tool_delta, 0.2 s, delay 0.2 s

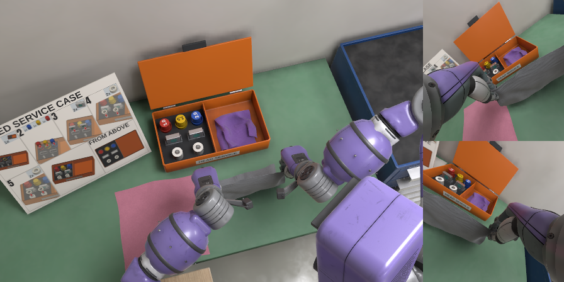R 178 1134 420, 0 100 0, -20 0 98, 0, tips 16 42 124, 24 50 126, 7 47 126, -10 43 56. L -30 1135 369, 0 100 1, 24 1 -97, 0, tips 15 -40 125, 23 -49 125, 3 -47 126, -13 -47 122. Base. Camera 1300, -2 91 41, 100 3 0

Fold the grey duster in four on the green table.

R499480530501500496500t501516493i497490496m499493495r500500500 L500522531499500500500t502482493i497511496m502505498r500500500 B500500500
